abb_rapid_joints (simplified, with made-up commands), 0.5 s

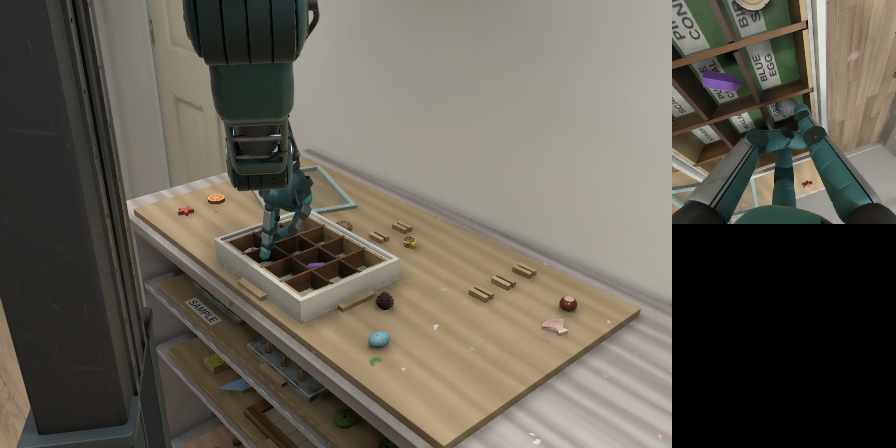R joints -87 39 51 -26 -96 -79, 121 500 86, -22 6 -97, -94 26 23, 28, tips 0 21 134, 21 12 163, -19 11 163. Torso joints 808. Base. Camera 58 -644 694, 14 88 -45, 99 -16 -1
MoveAbsJ [-87.1,39.4,50.9,-26.1,-96.0,-79.0], v10, fine, tool0;
g_MoveTo 28.1;
Set_thumb [0.0,21.3,133.6];
Set_index [21.0,12.1,163.2];
Set_middle [-18.7,10.8,162.8];
Set_torso [808.0];
Set_base [0.0,0.0,0.0];

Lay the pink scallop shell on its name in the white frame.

MoveAbsJ [-87.0,38.9,54.8,-26.3,-99.1,-80.6], v40, fine, tool0;
g_MoveTo 33.7;
Set_thumb [0.0,27.2,120.7];
Set_index [26.1,15.0,163.8];
Set_middle [-24.0,13.8,163.4];
Set_base [0.2,0.0,0.0];
